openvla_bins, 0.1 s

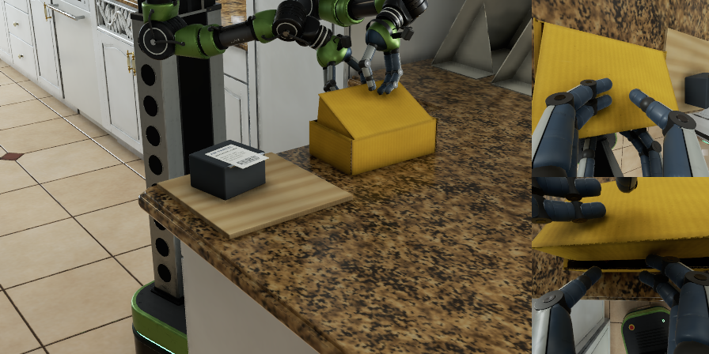R 213 -197 1965, 45 89 -4, -79 38 -48, 50, tips 0 -32 146, 12 39 146, -12 31 147. L 259 -210 1892, -10 99 -9, -80 -14 -58, 21, tips 0 20 145, 12 -19 147, -12 -18 146. Base. Camera 1651, -2 -92 -40

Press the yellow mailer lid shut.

119 126 128 125 129 134 98 128 128 128 128 127 128 128 128 128 127 133 133 128 128 128 44 128 128 128 128 128 128 128 128 128 128 128 128
